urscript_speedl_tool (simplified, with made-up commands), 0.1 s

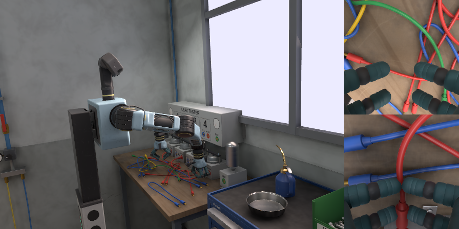R 123 656 1471, 4 100 2, -47 0 88, 0, tips 18 -8 106, 19 8 107, -19 12 107, -19 -11 106. L -111 581 1636, 0 100 0, 100 0 -4, 23, tips 19 20 109, 19 -20 109, -19 -20 109, -19 20 109. Base. Camera 674, -1 17 99, 100 7 0

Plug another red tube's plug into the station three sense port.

right: speedl(in_tool([-0.030, 0.004, -0.004, 0.00, 0.00, 0.00]), a=5)
right: rq_move(254)
right: set_thumb([0.000, 0.000, 0.000])
right: set_index([0.000, 0.000, 0.000])
right: set_middle([0.000, 0.000, 0.000])
right: set_ring([0.000, 0.000, 0.000])
left: speedl(in_tool([0.000, 0.000, 0.000, 0.00, 0.00, 0.00]), a=5)
left: rq_move(201)
left: set_thumb([0.000, 0.000, 0.000])
left: set_index([0.000, 0.000, 0.000])
left: set_middle([0.000, 0.000, 0.000])
left: set_ring([0.000, 0.000, 0.000])
set_base([0.000, 0.000, 0.00])
